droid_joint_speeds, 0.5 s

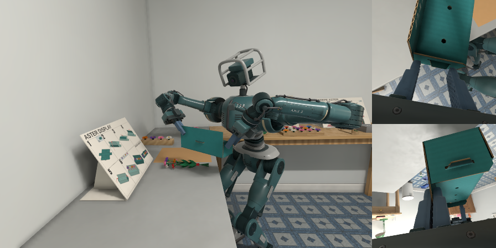R joints 111 28 -104 84 -34 61 -59, 478 17 210, -15 69 -71, -98 -22 -1, 1. L joints 120 78 -105 116 125 -73 -40, 392 242 186, 11 -56 -82, -98 -21 1, 40. Torso joints 266. Base. Camera 950 745 416, -55 -82 -19, -83 56 -4

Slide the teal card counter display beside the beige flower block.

[0.20, 0.66, -0.15, 0.58, -0.14, -0.15, 0.23, 1.00, 0.20, -0.12, 0.11, -0.09, -0.18, -0.65, 0.18, 0.63, -0.002, 0.000, 0.000, 0.000]
